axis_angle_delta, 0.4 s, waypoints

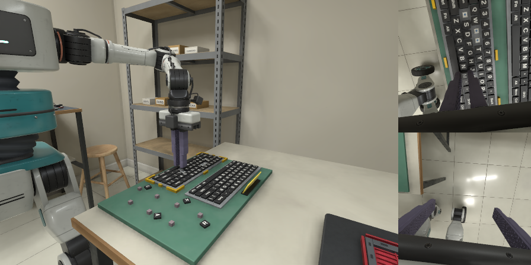R 415 -148 1018, 0 0 -100, 0 -100 0, 128. L 389 372 793, 0 0 -100, 100 7 0, 15. Base. Camera 831 -72 1049, -61 75 -24, 77 63 0

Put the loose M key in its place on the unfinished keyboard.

right position: 0.0 0.0 0.0
left position: 0.1 0.0 -0.6; rotation: -0.71 0.27 -0.65 0.5; gripper: 0.0
base: 0.0 0.0 0.0
